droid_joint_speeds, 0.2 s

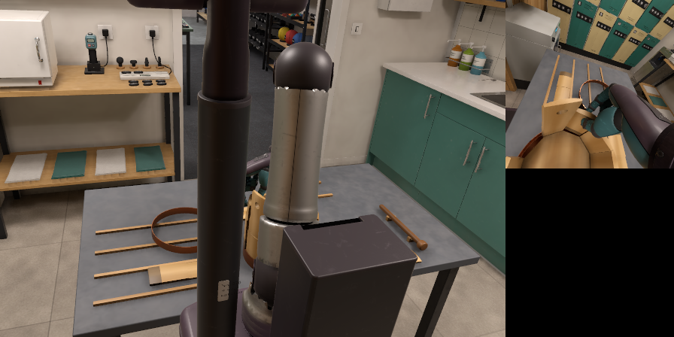R joints 21 20 -8 106 41 77 -111, 406 -52 163, -20 11 -97, 36 93 3, 1, tips 16 36 125, 16 59 126, 7 45 65, -10 42 58, -22 41 53. Torso joints 669. Base. Camera -422 251 729, 83 -30 -47, -31 -95 7

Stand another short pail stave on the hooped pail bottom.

[0.00, 0.04, 0.01, 0.01, 0.01, -0.04, -0.03, 1.00, 0.000, 0.000, 0.000, 0.000, 0.000, 0.000, 0.000, 0.000, 0.000, 0.000, 0.000, 0.000, 0.000, 0.000, 0.000, 0.000, 0.000, 0.000, 0.00]
